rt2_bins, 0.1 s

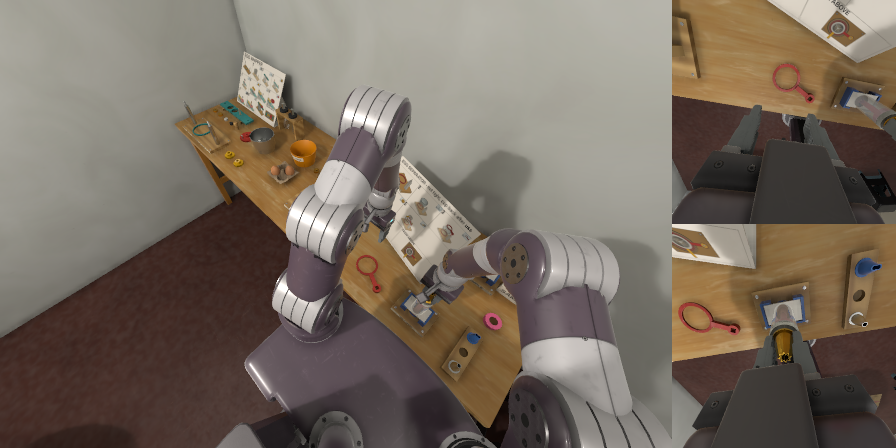R 371 19 984, 0 0 -100, 0 -100 0, 26. L 388 272 1051, 0 0 -100, -1 -100 0, 62. Base. Camera -7 52 1733, 40 40 -83, 71 -71 0

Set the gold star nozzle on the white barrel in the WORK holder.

0 128 128 126 128 128 128 255 128 128 128 128 128 128 88 128 128 128
